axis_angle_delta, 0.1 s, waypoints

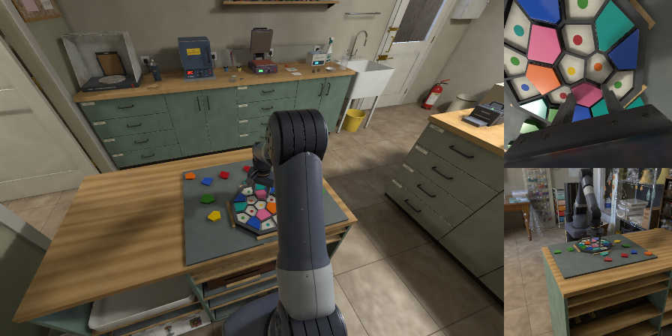R 540 -70 897, 0 1 -100, 60 80 1, 50. Base. Camera 22 129 1532, 72 -22 -66, -29 -96 0

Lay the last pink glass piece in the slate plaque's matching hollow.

position: 0.0 0.1 -0.2; rotation: -0.54 0.84 0.01 0.6; gripper: 4.7
base: 0.0 0.0 0.0
